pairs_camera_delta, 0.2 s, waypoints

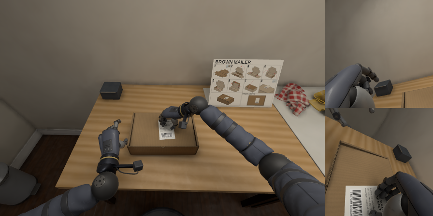R 27 91 701, -7 68 73, -87 -40 28, 31, tips 14 24 124, 21 70 125, 4 70 125, -13 71 122, -27 73 109. L -168 97 581, 7 -12 99, 30 95 9, 47, tips 15 -4 124, 15 -89 125, 6 -43 74, -10 -40 66, -21 -39 60. Base. Head 0 48. Camera 1469, 0 -67 -74

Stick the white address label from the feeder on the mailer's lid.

R: position x=+0 y=+3 z=+1 rotation rx=-0.1 ry=+0.0 rz=+0.0 grip=+1 thumb thumb_x=+2 thumb_y=+0 thumb_z=+0 index index_x=+0 index_y=+0 index_z=+1 ring ring_x=+0 ring_y=-1 ring_z=+0 little little_x=+0 little_y=+0 little_z=+0 | L: position x=-47 y=-7 z=-6 rotation rx=+0.0 ry=-0.2 rz=-0.1 grip=-1 thumb thumb_x=+0 thumb_y=+0 thumb_z=+0 index index_x=+0 index_y=+0 index_z=+0 middle middle_x=+0 middle_y=+0 middle_z=+0 ring ring_x=+0 ring_y=+0 ring_z=+0 little little_x=+0 little_y=+0 little_z=+0 | base forward=+0 left=+0 turn_left=+0.0
